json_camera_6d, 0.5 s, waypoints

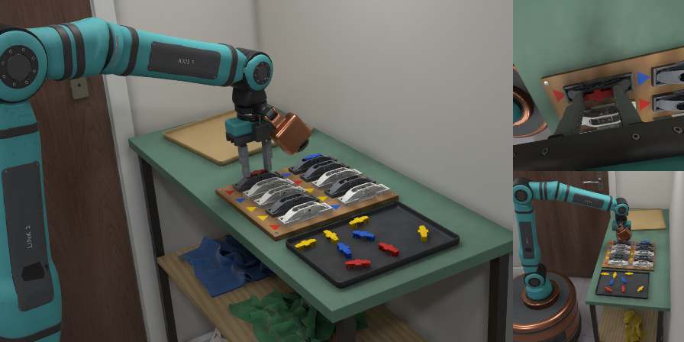R 1 -7 1773, 9 91 41, 87 -27 41, 43. Camera 761, -9 -91 -40
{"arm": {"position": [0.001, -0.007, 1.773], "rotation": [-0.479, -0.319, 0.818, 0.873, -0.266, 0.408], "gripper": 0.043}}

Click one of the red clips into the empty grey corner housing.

{"arm": {"position": [0.002, 0.010, 1.780], "rotation": [-0.480, -0.319, 0.817, 0.873, -0.266, 0.409], "gripper": 0.033}}
